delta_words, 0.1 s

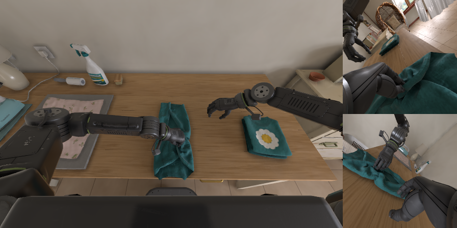R 206 477 328, -14 99 3, -97 -14 20, 39, tips 13 13 105, 18 65 106, 3 65 105, -11 65 102, -23 67 92. L 30 561 223, 5 100 1, -98 5 -17, 0, tips 10 -37 103, 19 -41 105, 3 -43 106, -11 -38 103, -23 -40 91. Base. Head 0 54. Camera 1403, 0 81 58, 100 0 0

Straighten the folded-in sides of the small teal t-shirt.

R left 19 down 3 away 17 tipnear 1 cw 5 tipright 1 close 6t500503500i500497500m500497500r500497500l500496500 L up 4 near 1 tipright 1t507468480i497521488m501513493r500500500
